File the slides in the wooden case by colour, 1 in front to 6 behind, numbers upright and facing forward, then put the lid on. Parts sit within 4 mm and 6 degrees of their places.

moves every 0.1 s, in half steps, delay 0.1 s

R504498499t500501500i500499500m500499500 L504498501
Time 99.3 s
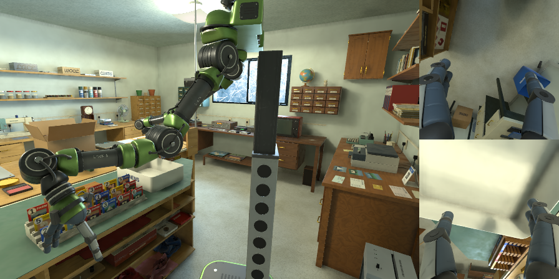C513 R404614619500600500403500525126t500425646i512574647m488574647e465528601 L413605376500600500597500475126t500575645i512426647m488426647e463544435

R497492497501498503500t500509500i500491500m500491500 L500496500496498505500
R484486490505494504500t500512500i500488500m500488500 L492496497492496512500
R461470478512488508500t500511500i500489500m500489500 L484490497485488525500
R439454462519484513500t500510499i500490499m500490499 L478482497481480536500
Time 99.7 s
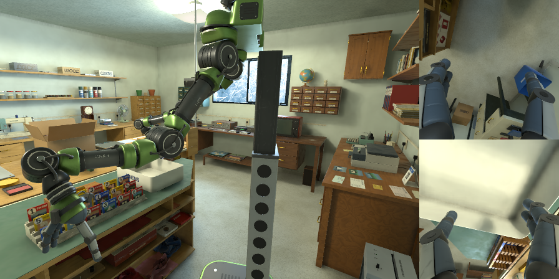C513 R401613618498600503402498522109t500436646i512562647m488562647e464527599 L411604375494600496597505477126t500575645i512426647m488426647e465546436

R423440447524480517500t500511500i500489500m500489500 L475470498478472547500
R421432435526478515500t500511500i500489500m500489500 L475460500476468553500
R423426429526476515500t500512500i500488500m500488500 L480448504476466557500
R426424426525476515500t500511500i500489500m500489500 L484438509478466558500
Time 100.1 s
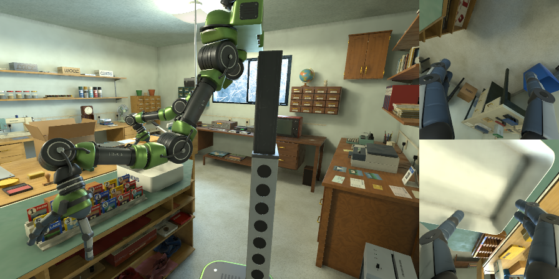C513 R386602607488598517401486508085t500448646i512550647m488550647e460524589 L406598374468592478595531492126t500575645i512426647m488426647e474553442

R431424424521478518500t500511500i500489500m500489500 L491426514480468559500
R434422421521480520500t500511500i500488500m500488500 L497416520483468557500
R437424417521480520500t500512500i500488500m500488500 L506406525486468559500
R440422414519480519500t500512500i500488500m500488500 L515400530490468560500
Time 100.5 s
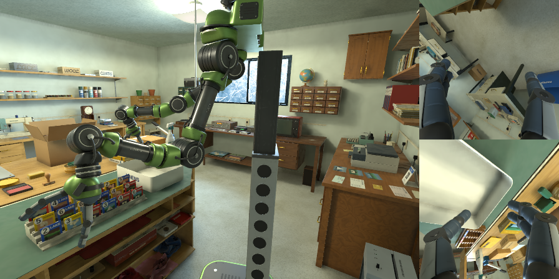C513 R374589594475593527403476493058t500462646i512537647m488537647e457521579 L404584377445573460578562505126t500575645i512426647m488426647e484560451

R445422414519480519500t500505499i500497499m500497499 L524394536494468561500
R450420411516482520500t500516496i500487497m500487497 L531388540496468562500
R455420409516482520500t500504499i500497499m500497499 L538384544498470561500
R457418407516484522500t500515496i500488498m500488498 L543384548502474558500
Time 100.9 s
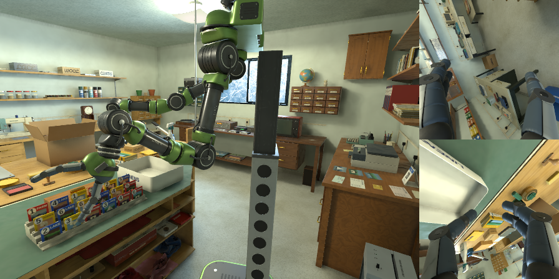C513 R364575578461586533408466479034t500475644i512526645m488526645e455516568 L408565383432548445549586515126t500575645i512426647m488426647e495564460

R462420407514484522500t500498501i500501501m500501501 L542400544502480549500
R466418406514484522500t500496502i500502502m500502502 L535424535502484537500
R471418404512484521500i500505502m500505502 L522454522501490522500
R476418403512484521500 L511476512501496511500
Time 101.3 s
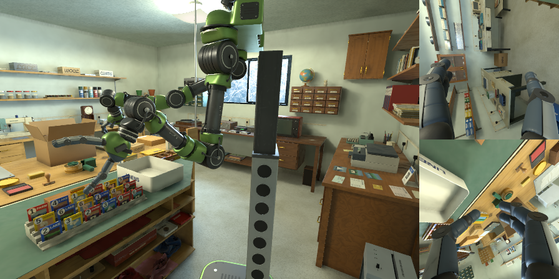C513 R357561561447577535416457467037t500473645i512527647m488527647e455512558 L414550389428532438525595520126t500575645i512426647m488426647e503565466

R478418402512484521500i500501500m500501500
R485418402510486520500t500499500
R489416401509486522500
R495414403507486522500
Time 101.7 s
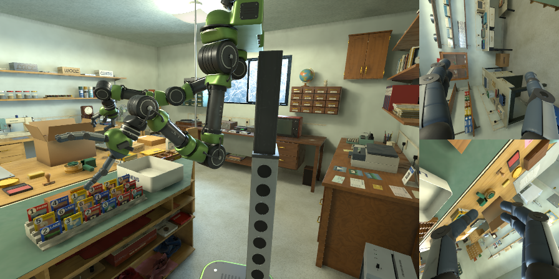C513 R352545542434566534426449456040t500471646i512528647m488528647e456508548 L414549389428531438523595520126t500575645i512426647m488426647e503565466

R499416404507486522500
R502416406507488522500
R504428419506490519500
R506446439504492514500
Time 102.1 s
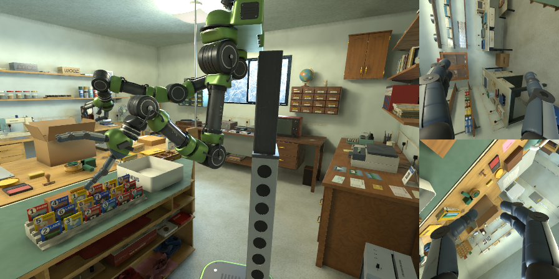C513 R352531526424556532436443449040t500471646i512528647m488528647e459504539 L414549389428531438523595520126t500575645i512426647m488426647e503565466

R506468464501494509500
R504484487
hold
hold
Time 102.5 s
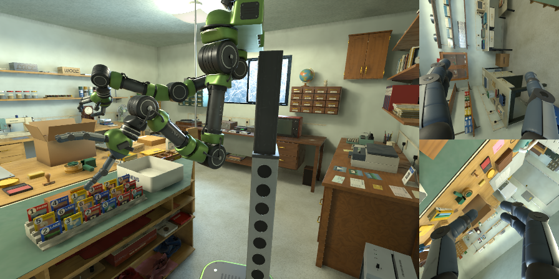C513 R352528522422554531438441448040t500471646i512528647m488528647e460504537 L414549389428531438523595520126t500575645i512426647m488426647e503565466

R504498501
hold
hold
hold
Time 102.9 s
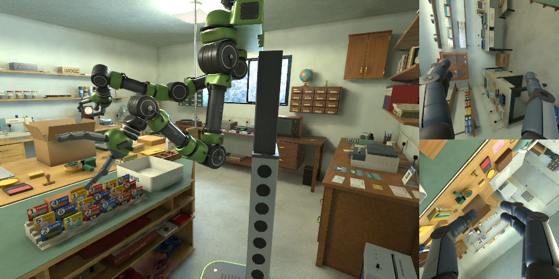C513 R352528522422554531439441448040t500471646i512528647m488528647e460504537 L414549389428531438523595520126t500575645i512426647m488426647e503565466

hold
R505498504
R508496507 L505496504
hold
hold
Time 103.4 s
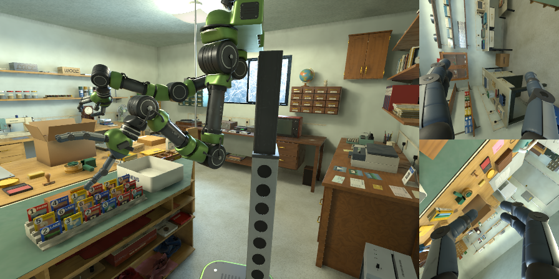C513 R352528522422554531438441448040t500471646i512528647m488528647e460505537 L414549389428531438523595520126t500575645i512426647m488426647e503565466

hold
hold
B499499502
B497496510
B492490524
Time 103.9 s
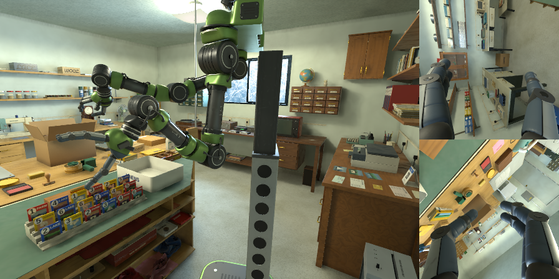C513 R353528522422554530439441447040t500471646i512528647m488528647e461505537 L415549389428531438523595520126t500575645i512426647m488426647e504565467

B487484539
B482478552
B479473563
B476470570
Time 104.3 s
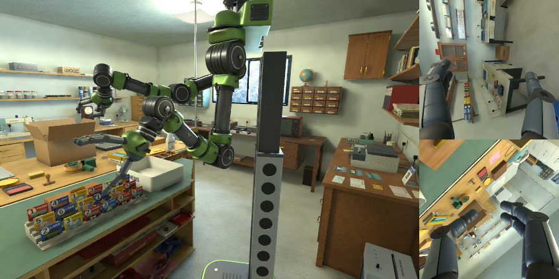C513 R361528504419554521446441440040t500471646i512528647m488528647e468506532 L439549380436531429521595523126t500575645i512426647m488426647e521566469

B475468574
B475468575
B477469573
B479472567
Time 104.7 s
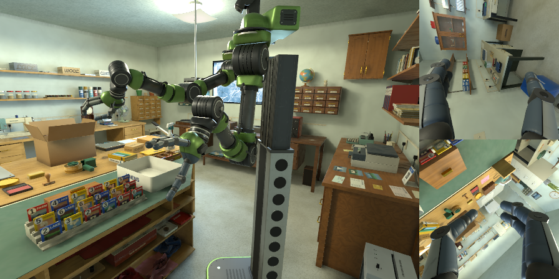C513 R385528474416554501462441429040t500471646i512528647m488528647e480505526 L491549372455531416514595527126t500575645i512426647m488426647e546565476

B482476557
B485482545
B490488531
B495494516
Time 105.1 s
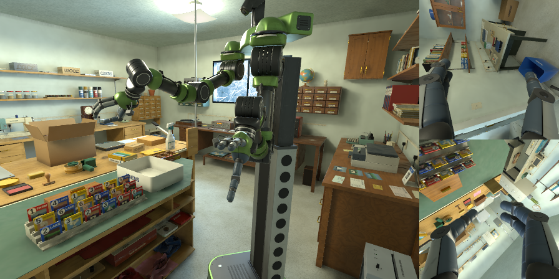C513 R400528460417554490471441425040t500471646i512528647m488528647e488504523 L518548373466531411511595529126t500575645i512426647m488426647e560565483

hold
hold
hold
hold
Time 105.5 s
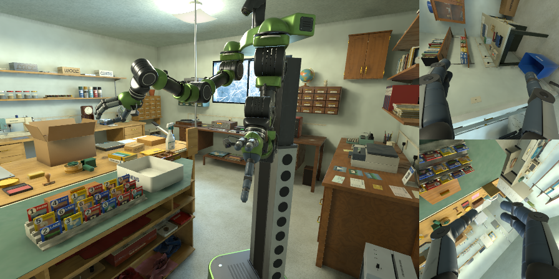C513 R402528457417554488472441424040t500471646i512528647m488528647e488504523 L521549372468531411511595529126t500575645i512426647m488426647e561565483

hold
hold
hold
hold
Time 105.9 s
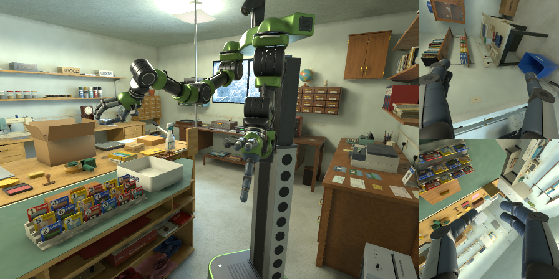C513 R402528458417554488472441424040t500471646i512528647m488528647e489505524 L521549373468531411510595529126t500575645i512426647m488426647e561565483

hold
R501500503 L501500503
R503506505e498504499 L503506503e499508497
R504514506e498514499 L503514505e499518497
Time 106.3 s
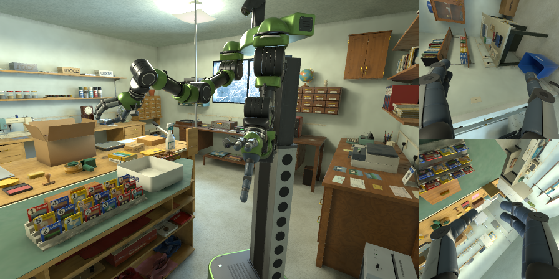C513 R402528458417554488472441424040t500471646i512528647m488528647e489505524 L521549372468531411511595529126t500575645i512426647m488426647e561566483

R504528506e499526497 L503528505e499532497
R503540503e499536497 L501540503e499542497
R501554503e498544499 L501554503e500550500
R501564503e500552500 L501564503e503554505
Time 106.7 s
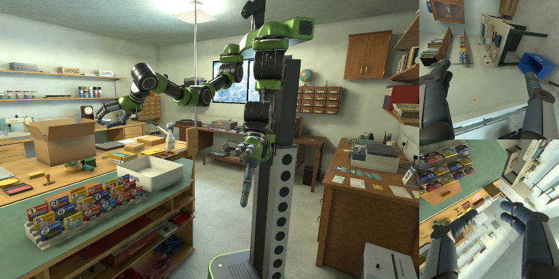C513 R402534458417554488472441424040t500471646i512528647m488528647e489511524 L521555372468531411510595529126t500575645i512426647m488426647e561572484

R501560504e500552500 L501560503e501554503
R503554505e500550500 L503554503e500552500
R503548505e498546499 L503548503e499552497
R504550506e499546497 L503548503e499552497
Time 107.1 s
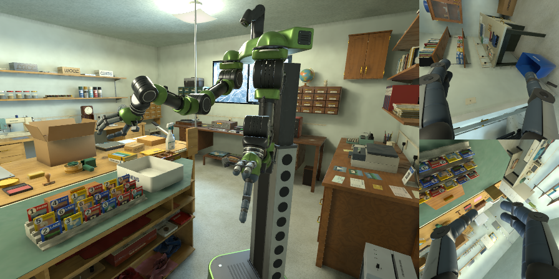C513 R402545458417554488472441424040t500471646i512528647m488528647e489521524 L521567372468531411510595529126t500575645i512426647m488426647e561581484

R503552503e499546497 L501550503e499552497
R503548503e499546497 L501548503e499552496
R501548503e499546497 L501548503e499552497
R503548503e498548499 L501548503e499552497
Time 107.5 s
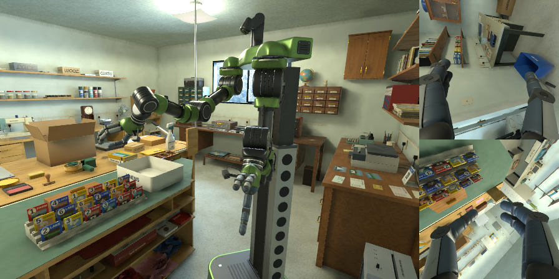C513 R402554458417554488472441424040t500471646i512528647m488528647e489530524 L521574372468531411510595529126t500575645i512426647m488426647e561591484

R503550505e498548499 L501550503e499552497
R503552505e498548499 L501550503e499552497
R503550505e498546499 L501550503e499552497
R501548503e499546497 L501548503e499552497
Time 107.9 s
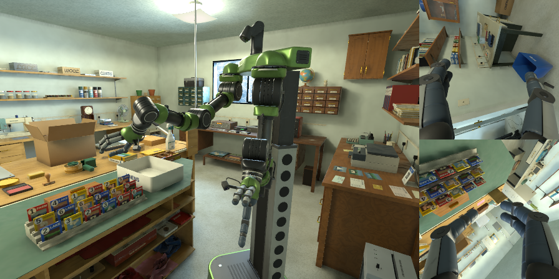C513 R402563458417554488472441424040t500471646i512528647m488528647e489539524 L521584372468531411510595529126t500575645i512426647m488426647e561600484

R501550503e499546497 L501550503e499552497
R503550503e499548497 L503550503e499552497
R503550505e498548499 L503550503e499552497
R503546505e498548499 L503546503e499552497
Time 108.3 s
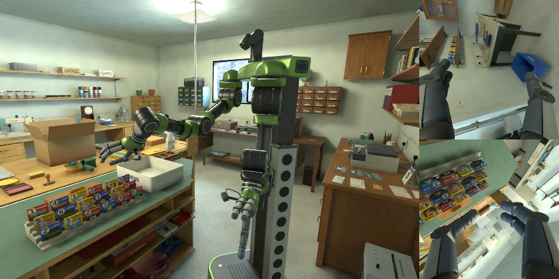C513 R402572458417554488472441424040t500471646i512528647m488528647e489548524 L521593372468531411510595529126t500575645i512426647m488426647e561609484

R503540505e499544497 L501540503e496550492
R501530503e497534497 L501528503e495544490
R501516503 L501516503e497528490
hold
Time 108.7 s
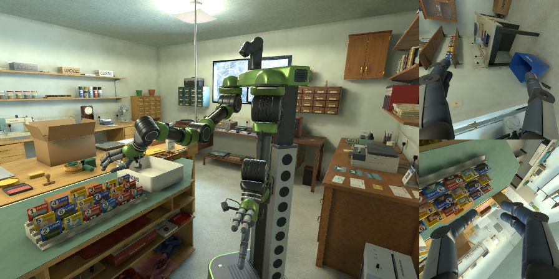C513 R402579458417554488472441424040t500471646i512528647m488528647e489556523 L521599372468531411510595529126t500575645i512426647m488426647e561617483

hold
hold
hold
hold
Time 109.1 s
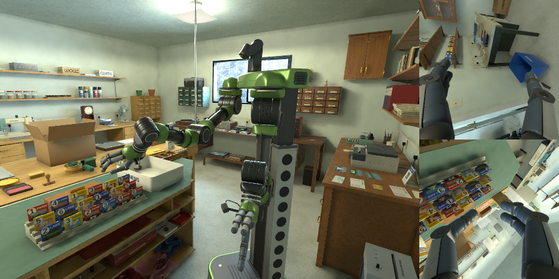C513 R402579458417554488472441424040t500471646i512528647m488528647e489556523 L521600372468531411510595529126t500575645i512426647m488426647e561617483

R490502511501498498500t500502500i500498500m500498500
R473506525503494497500t500510500i500490500m500490500
R446514547507490492500t500512500i500488500m500488500
R424522567510486489500t500506500i500495500m500495500
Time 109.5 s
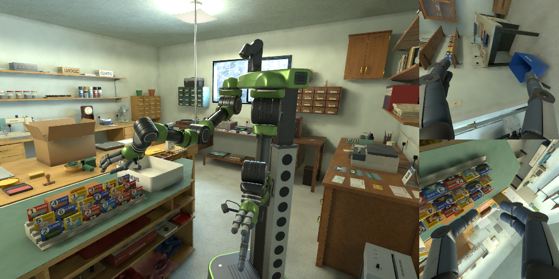C513 R399580460418555487473442423031t500476646i512523647m488523647e486556525 L521600372468531411510595529126t500575645i512426647m488426647e561617483

R410526584511484487500t500509497i500492498m500492498
R408526591511482485500t500503500i500496500m500496500
R412526597511482485500t500509497i500492498m500492498
R415524600511480485500t500517493i500487495m500487495
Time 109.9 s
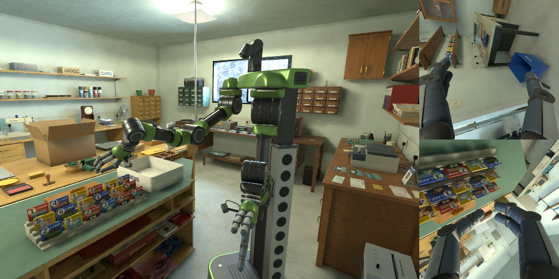C513 R384585473424563484476450417014t500484644i512515646m488515646e477558533 L521600372468531411511595529126t500575645i512426647m488426647e561617483

R422526605513480487500t500502500i500498500m500498500
R425524610513482487500t500495503i500503502m500503502
R430524614511482487500
R434524615511482487500
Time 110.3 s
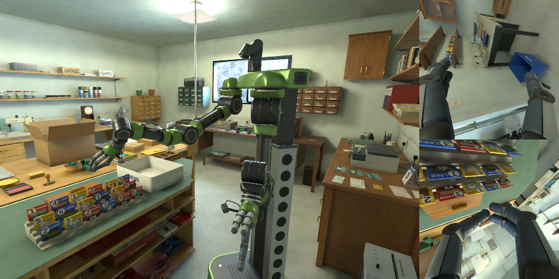C513 R368590493433571480483459410009t500487645i512513646m488513646e468559543 L521600372468531411510595529126t500575645i512426647m488426647e561617483

R439524619511482487500
R444522621511482487500i500501500 L501498503
R450522622511482487500
R454520624511482487500
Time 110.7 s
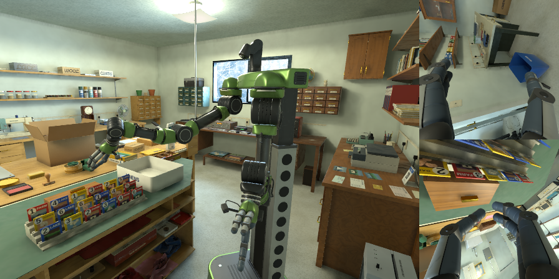C513 R359594511441577478490465407012t500485646i512514647m488514647e461561554 L521600372468531411510595529126t500575645i512426647m488426647e561617483

R460520626511484487500
R463518629510484489500
R468520631510484489500
R473518630510484489500
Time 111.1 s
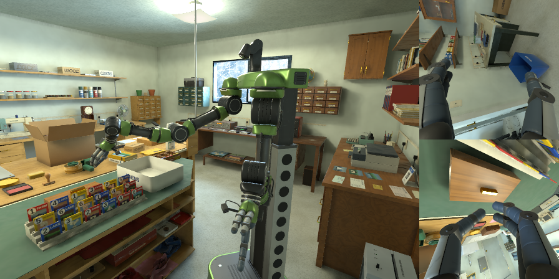C513 R351598532449583478497472404012t500485646i512514647m488514647e456562565 L521600372468531411510595529126t500575645i512426647m488426647e561617483

R479518632510484489500
R483518631510484489500
R489518633510484489500
R491516632510484489500
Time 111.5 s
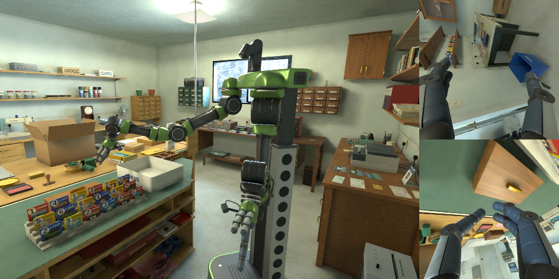C513 R347602555458588478505478403012t500485646i512514647m488514647e453564576 L521600372468531411510595529126t500575645i512426647m488426647e561617483

R497516634510484489500
R499516633510484489500
R506516633510486489500
R508514632510486489500
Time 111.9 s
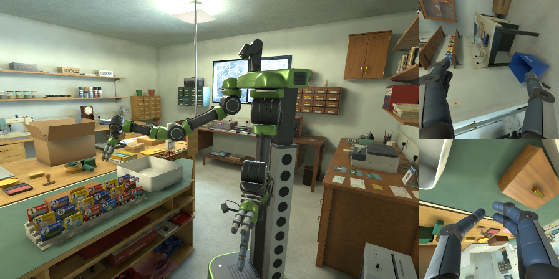C513 R346605581467592480514484402012t500485646i512514647m488514647e451565587 L521600373468531411510595529126t500575645i512426647m488426647e561617483

R512514633510486489500
R515512632510486489500
R520512629510486489500
R522512622508486488500
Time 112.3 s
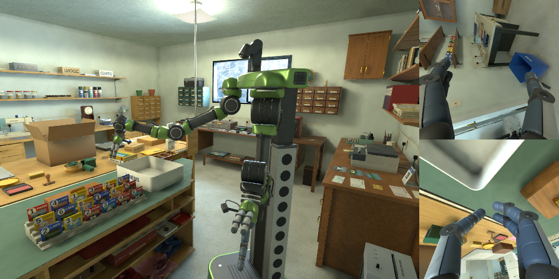C513 R347608601474595483521488403012t500485646i512514647m488514647e451566597 L521600373468531411510595529126t500575645i512426647m488426647e561617483

R520508597507490492500
R516506571506492494500
R509502537
hold
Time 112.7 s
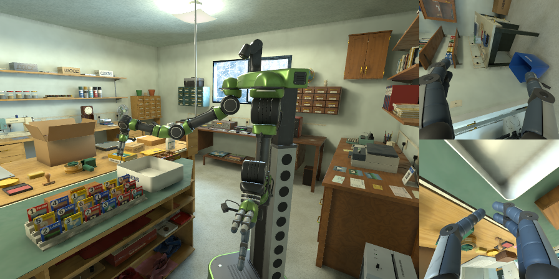C513 R350609617480597485526491404012t500485646i512514647m488514647e451566604 L521600373468531411511595529126t500575645i512426647m488426647e561617483

hold
hold
hold
R504498501
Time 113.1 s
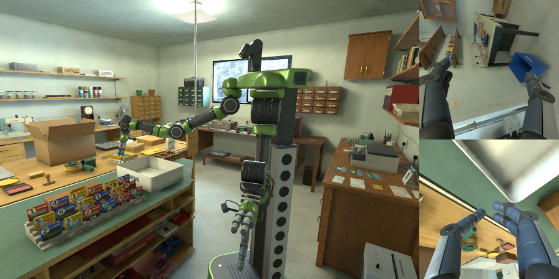C513 R350610618481597486527491404012t500485646i512514647m488514647e451566604 L521600373468531411511595529126t500575645i512426647m488426647e561617483

hold
B500500503
B501499511
B501498524
B502498537
B502497548
